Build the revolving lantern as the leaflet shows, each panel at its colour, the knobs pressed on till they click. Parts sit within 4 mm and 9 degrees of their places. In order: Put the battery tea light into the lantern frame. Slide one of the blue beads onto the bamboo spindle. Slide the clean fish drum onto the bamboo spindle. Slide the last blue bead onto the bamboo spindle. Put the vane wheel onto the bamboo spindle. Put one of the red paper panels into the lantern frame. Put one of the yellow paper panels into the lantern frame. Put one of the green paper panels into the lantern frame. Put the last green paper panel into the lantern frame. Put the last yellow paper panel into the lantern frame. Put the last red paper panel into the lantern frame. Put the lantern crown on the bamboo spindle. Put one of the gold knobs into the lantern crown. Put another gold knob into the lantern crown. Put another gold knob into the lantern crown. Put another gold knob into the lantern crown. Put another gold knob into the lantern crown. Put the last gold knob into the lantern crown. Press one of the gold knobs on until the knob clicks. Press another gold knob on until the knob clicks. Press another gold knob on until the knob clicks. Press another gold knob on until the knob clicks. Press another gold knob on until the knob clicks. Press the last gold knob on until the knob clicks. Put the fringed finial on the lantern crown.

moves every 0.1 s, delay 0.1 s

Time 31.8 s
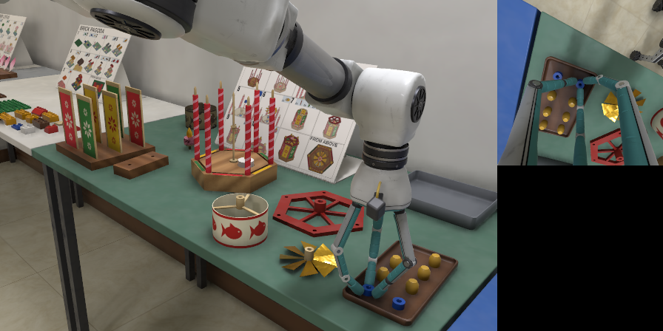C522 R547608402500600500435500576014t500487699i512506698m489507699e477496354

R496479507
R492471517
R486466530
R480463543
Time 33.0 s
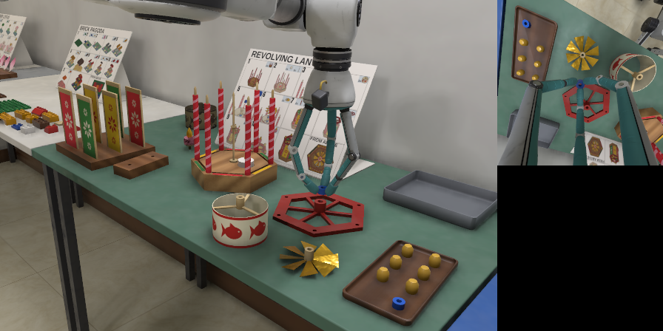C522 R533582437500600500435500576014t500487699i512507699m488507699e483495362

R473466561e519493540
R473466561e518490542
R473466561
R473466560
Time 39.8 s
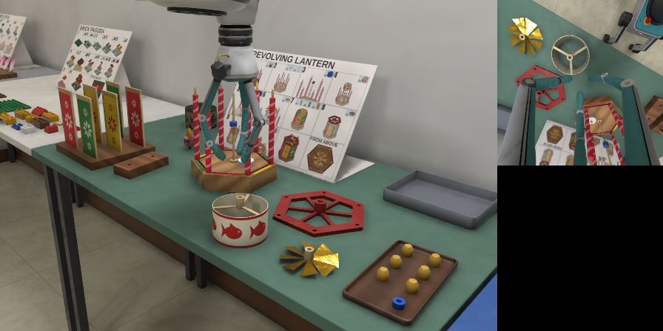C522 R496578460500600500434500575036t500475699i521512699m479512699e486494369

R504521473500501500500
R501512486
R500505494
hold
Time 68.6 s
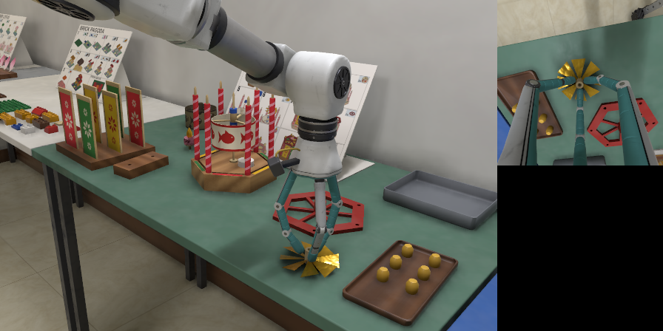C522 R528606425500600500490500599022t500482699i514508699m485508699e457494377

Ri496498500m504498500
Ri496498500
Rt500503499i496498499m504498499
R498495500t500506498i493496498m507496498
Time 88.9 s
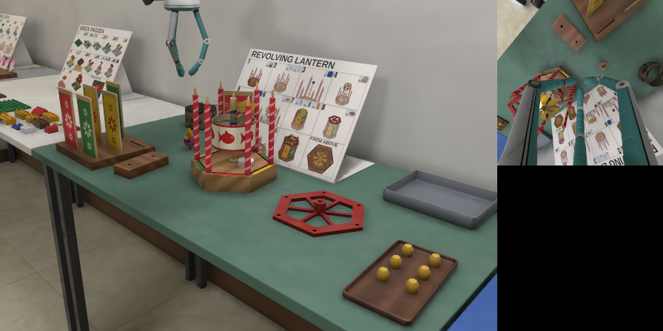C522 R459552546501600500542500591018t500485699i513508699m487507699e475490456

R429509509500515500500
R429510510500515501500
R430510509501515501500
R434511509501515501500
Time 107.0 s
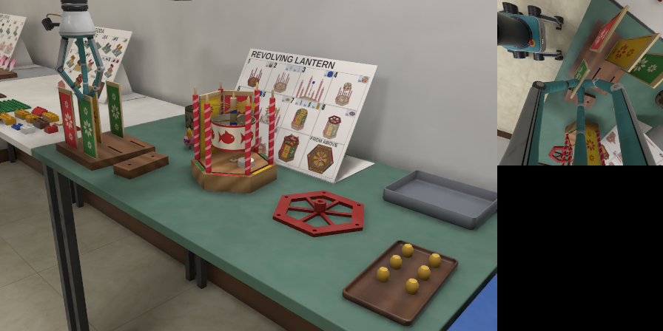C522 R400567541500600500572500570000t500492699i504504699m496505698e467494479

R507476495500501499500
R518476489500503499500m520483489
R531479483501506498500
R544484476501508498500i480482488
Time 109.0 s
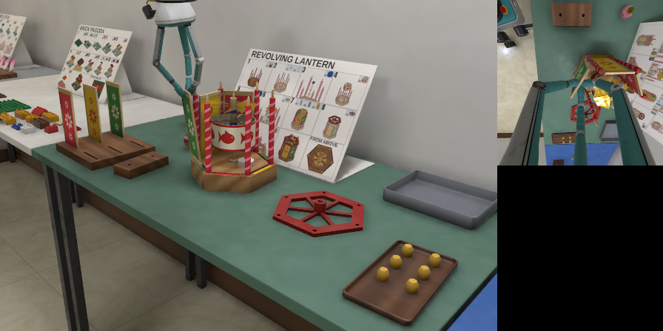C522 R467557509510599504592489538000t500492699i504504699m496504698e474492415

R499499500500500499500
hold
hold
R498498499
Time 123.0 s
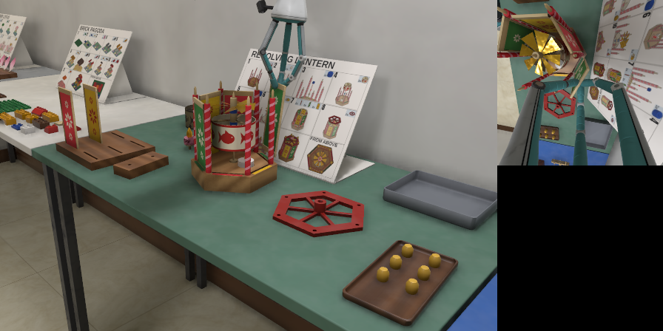C522 R520557530489599495592513537000t500491699i504504698m496504699e474490457

R488504493
R489502494
hold
R495499498
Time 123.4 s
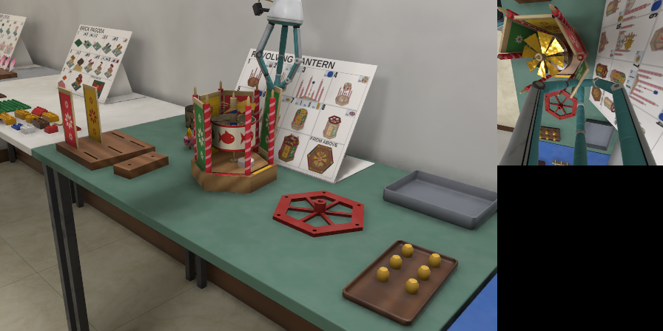C522 R517558528489599495592512537000t500491699i504504698m496504699e475491453

hold
hold
hold
R498498499500501500500
hold
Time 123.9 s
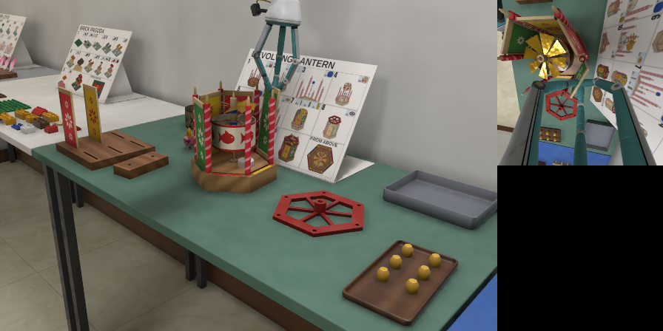C522 R516559528489599495592513537000t500491699i504504698m496504699e475491452

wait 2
R499499499
R499500500
R499500500500501500500
hold
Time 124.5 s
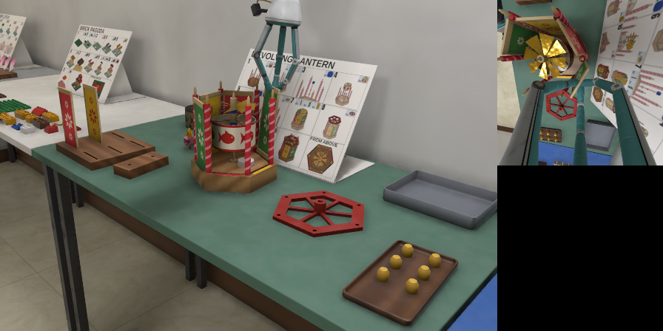C522 R516559528488599495592513537000t500491699i504504698m496504699e475491452

R498500499
R498501499
R498503499
R498503499
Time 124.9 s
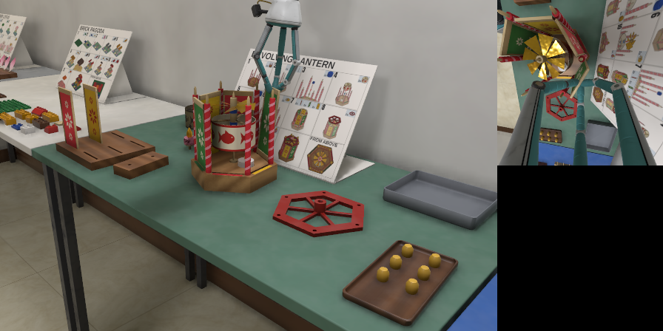C522 R516559528488599495593513536000t500491699i504504698m496504699e475491453

R498502499
hold
hold
hold
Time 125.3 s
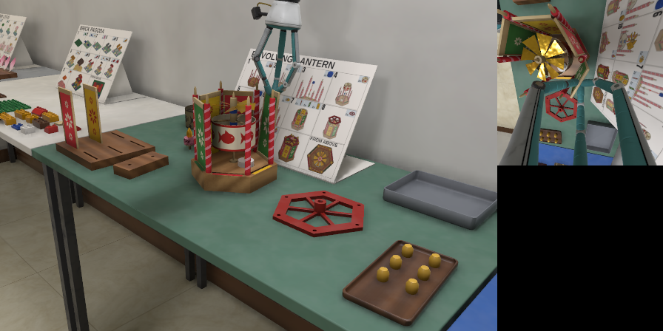C522 R516561528488599495593513536000t500491699i504504698m496504699e475492453

R495499498501500498500
R491500496502500495500
R486502494503500493500
R483502492504500491500
R485504493503500493500
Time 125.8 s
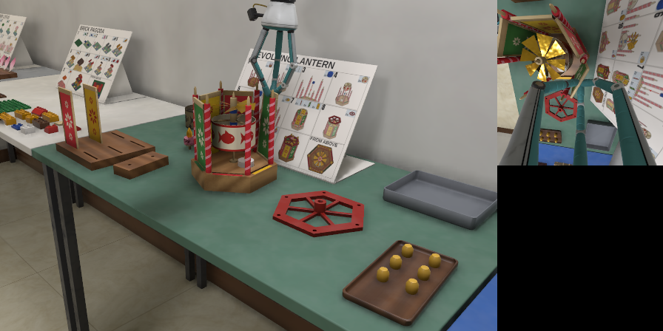C522 R515561528491600496593510536000t500491699i504504698m496504699e476492448

R488505496503500495500
R493504498
R496502499
hold
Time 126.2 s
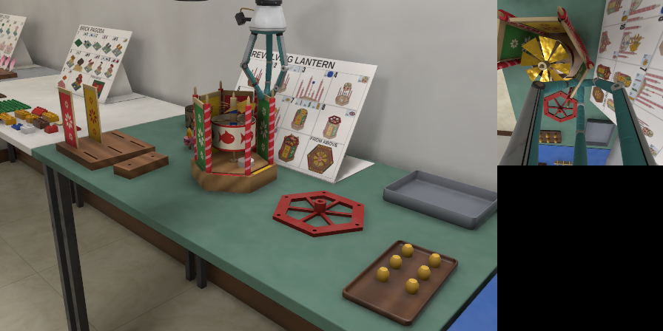C522 R512563526499600500593501536000t500491699i504504698m496504699e477493440

Rm522483487
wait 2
Rt500510497i488493495m511491495
R499498499t500501500i500500501m500500501
Rt500499500i501500500m499501500
Rt500499499i501501499m499501499
Rt500498499i501500499m499500499
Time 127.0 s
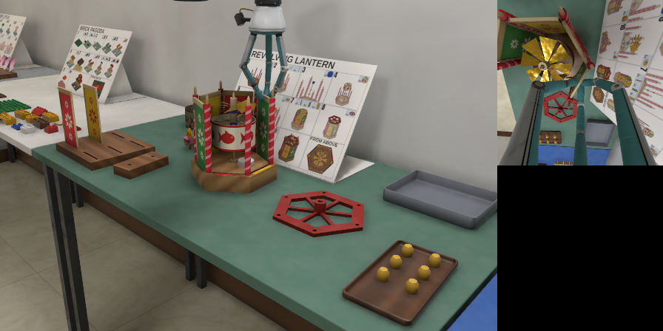C522 R511563526499600500593501536004t500490700i506505699m495505700e477493440

R498497500t500498500i502501500m498501500
R498491500t500495500i505502500m494503500
R496483500i506502501m493502501
R489474501500499499500t500499501
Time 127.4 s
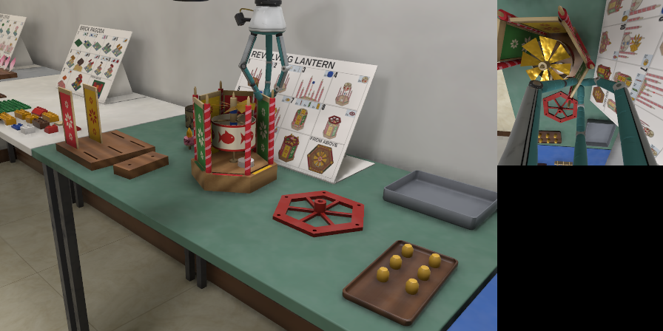C522 R511563526499600500593501536010t500486699i508506699m492506699e477493440

R478468503500498499500t500501501m498500500
R461470509500497500500e500491503
R446476515500495500500e500492507
R435485521499494500500m499500500e499494512
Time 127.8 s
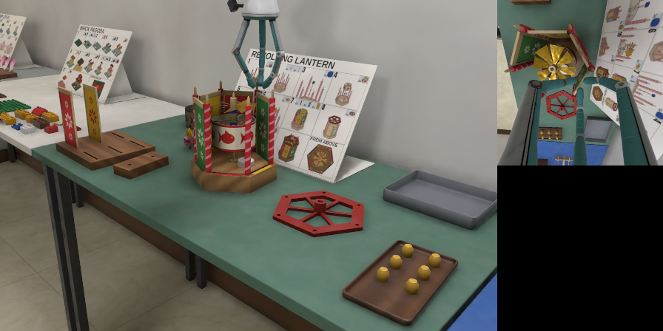C522 R506554527500600500593500538017t500485700i512507699m488507699e477491440

R431491524500493500500e499497517
R429497526500493500500e498498520
R430501526500494501500
R430503526500494501500
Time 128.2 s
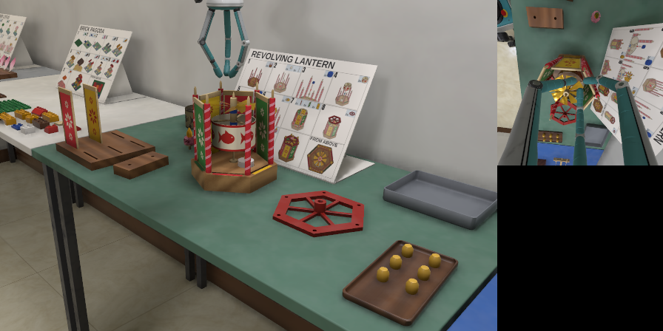C522 R488551534500600500590500543017t500485700i512507699m487507699e476489444

R430504526500494501500
R430505526500493500500
R430504526500493500500e492500536
R430505526500493500500e490500539
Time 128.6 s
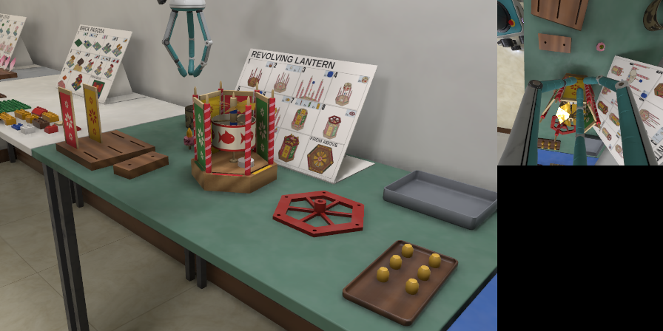C522 R465552543500600499587500550017t500485700i512507699m487507699e475489454

R430505526500493501500e488498540
R429506526501493501500
R430505526501494501500
R430506526501494500500
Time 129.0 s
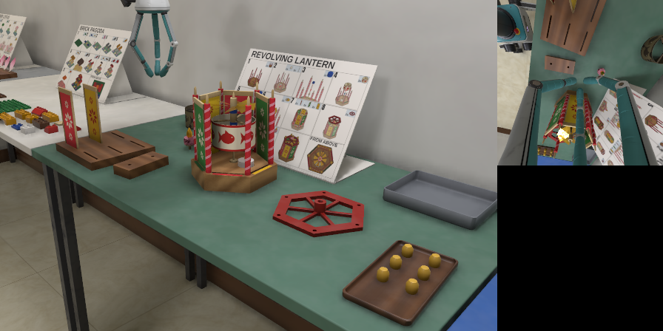C522 R443554552500600499583500556017t500485700i512507699m487507699e471489468

R430506526500494500500
R430507526500493500500e473502549
R431507526500493500500e471501547
R434508525501493500500e469502545
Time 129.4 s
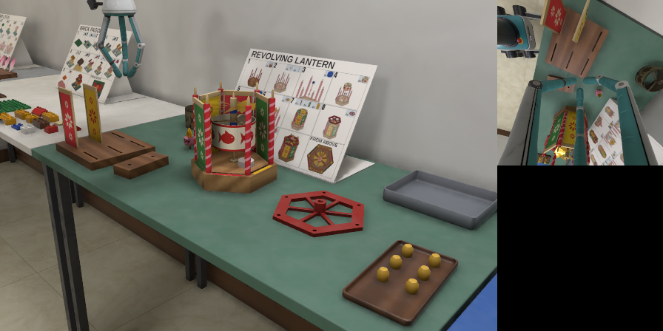C522 R418557563500600499578500563017t500485700i512507699m487507699e464490484

R438509523501494501500e469504541
R451509518
R466508512500497501500
R482505506
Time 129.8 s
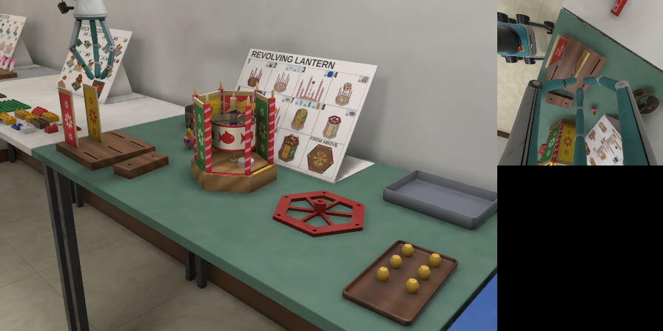C522 R400559570500600500573500568017t500485700i512507699m487507699e454490499

hold
hold
R498499499
hold
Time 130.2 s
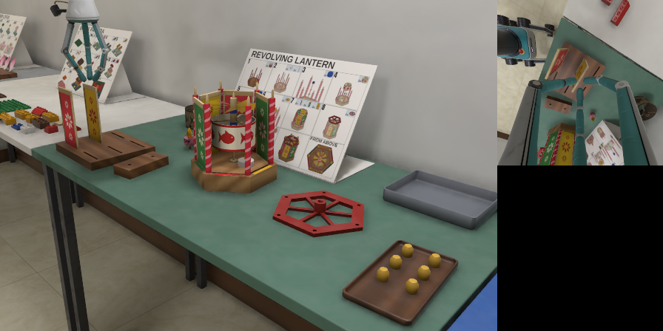C522 R393561573500600499572501569017t500485700i512507699m487507699e451491502

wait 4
R499507500
R499514500
R500519500
R500516500
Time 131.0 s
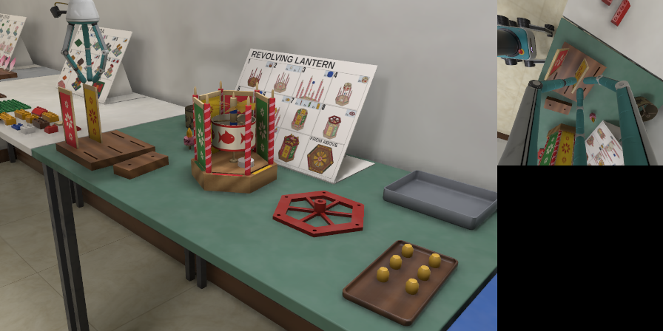C522 R393562573499600500572501569017t500485700i512507699m487507699e451492502

R499510500
hold
hold
hold
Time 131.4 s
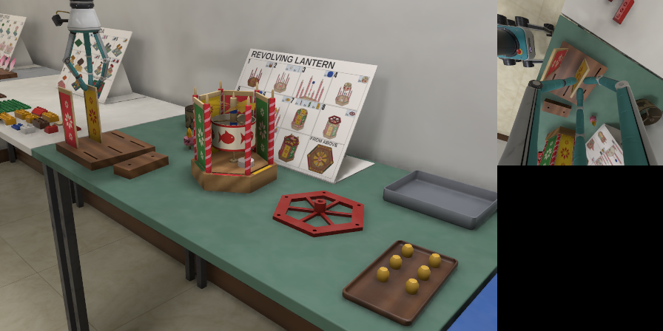C522 R393568573500600499572501569017t500485700i512507699m487507699e451495502

hold
Rt500506500i496498500m504498500
hold
Rt500506500i496498500m504498500
Rt500501500i496497500m504498500
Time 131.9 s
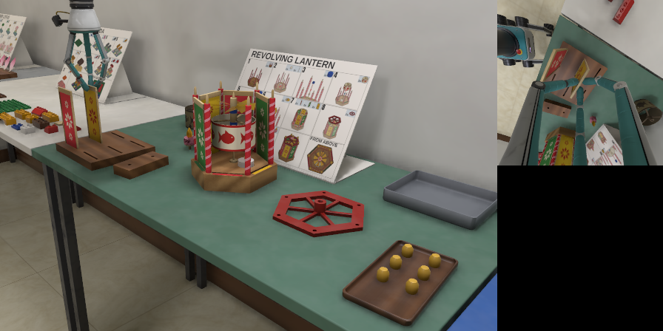C522 R393568573500600500572501569010t500490700i510506699m489506699e451495502

Ri500499500m504497500
Rm505497500
Rm505497500
Rt500507497i493496497m505496497
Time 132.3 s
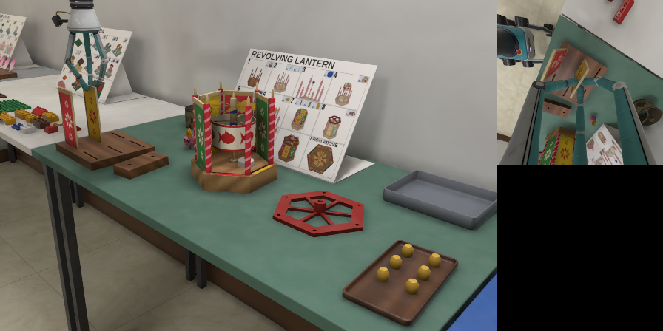C522 R393568573500600500572501569007t500489700i509505700m493505700e451495502

Rt500515494i484490493m513491493
Rt500522491i476486489m521485488
R499495499t500522491i478485489m523484487
R499490499i480485489m522483487
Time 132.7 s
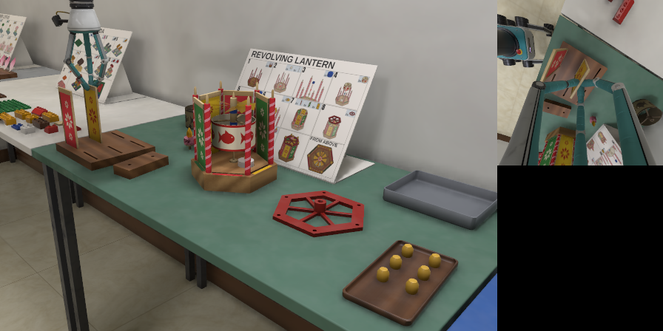C522 R393568573500600500572501569001t500492699i504504698m496504699e451495502

R500482499
R501477497501501500500t500520492
R507474491501503500500
R516475481500506500500
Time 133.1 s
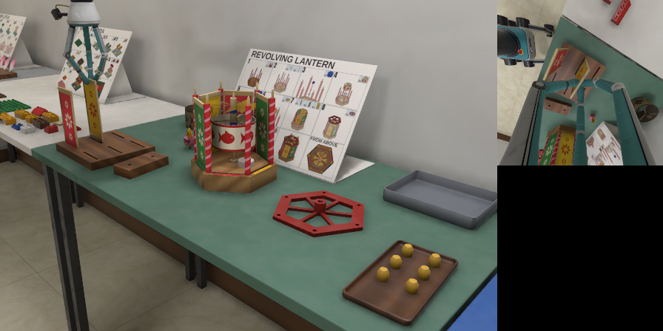C522 R394563572499600500572500569000t500492699i504504698m496504699e452493501

R526479469500510500500i481484490m521483488e526490468
R536484458500513501500e535492453
R542489451500516501500
R546492448500517501500m521482488
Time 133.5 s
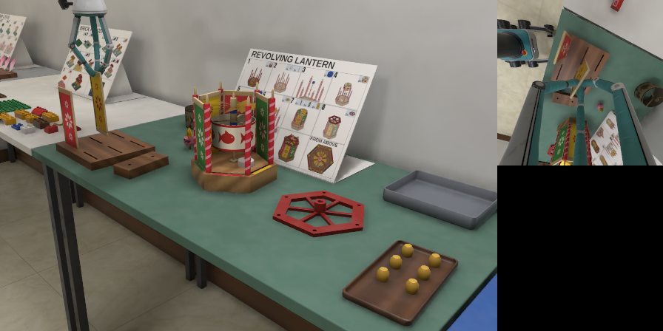C522 R403556563499600501580500561000t500492699i504504698m496504699e459489492

R546494447500517501500
R546495447500517501500
R546496447500517501500
R546496447500517501500i482483490m520481488
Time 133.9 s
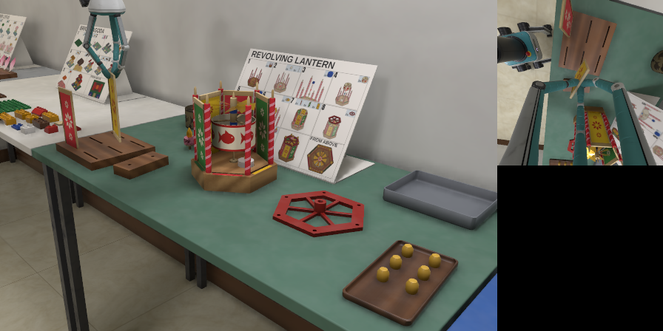C522 R416555548498600502589501546000t500492699i504504698m496504699e470489471

R546496447500517501500e517500425
R546496447500517501500e512501424
R546496447499517501500e508500423
R546497447499517502500
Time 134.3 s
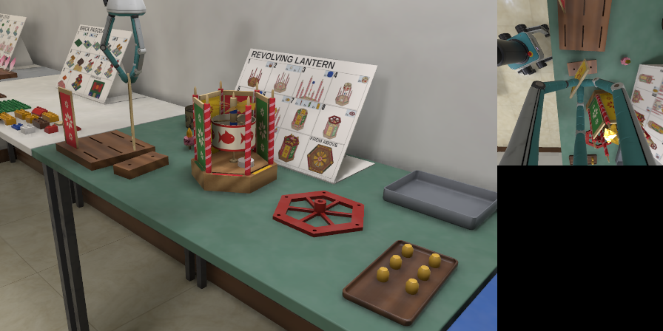C522 R433554528496600503597503526000t500491699i504503698m496503699e476490447

R546496448499517502500
R546497447500517502500
R546496447500517501500i483483490m519480487
R546497447499517501500
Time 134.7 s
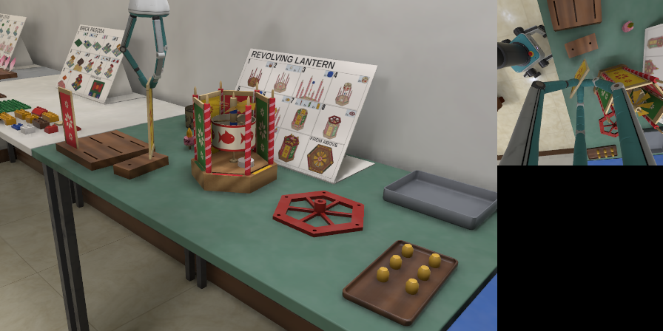C522 R449553511495600504600505507000t500491699i504503698m496503699e476491422

R546497447499517501500
R546498448499518501500
R549498451499519501500
R553498456499520502500i484484491m519481488
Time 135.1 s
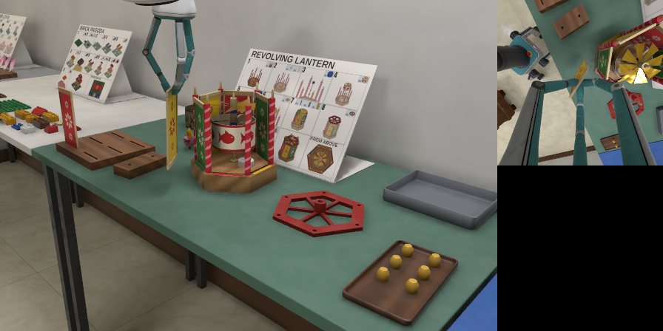C522 R464553493494600505599507487000t500491699i504503698m496503698e470492401

R558499464499520502500
R563500474499521502500
R566500486499521501500
R567500497499521501500
